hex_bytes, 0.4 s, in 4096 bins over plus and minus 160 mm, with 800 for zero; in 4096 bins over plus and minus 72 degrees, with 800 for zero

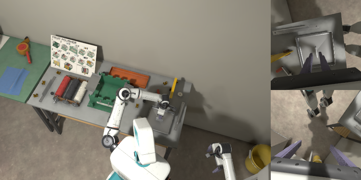R 530 1619 453, 0 100 0, -13 0 99, 128. L 231 1739 834, 0 100 0, -35 0 -94, 28. Base. Camera 1832, 2 85 52, 100 -2 0

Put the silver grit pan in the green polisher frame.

8008008008008008000007F480684E800800800C8C800800800
